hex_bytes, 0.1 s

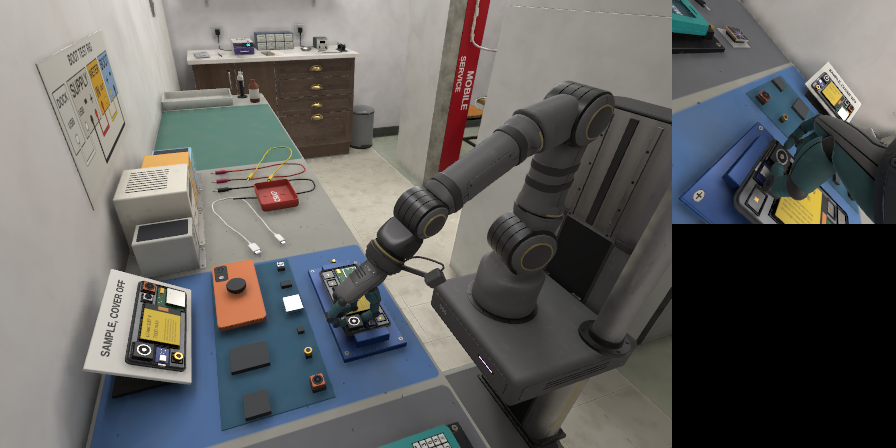R 34 476 436, 0 100 0, -95 0 -32, 14, tips 15 21 90, 14 59 92, 6 38 54. Base. Camera 503, 1 54 84, 100 -1 0

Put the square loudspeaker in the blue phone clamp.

8008047F3800800800C3F7F47F88007F48047FD800800800800800800
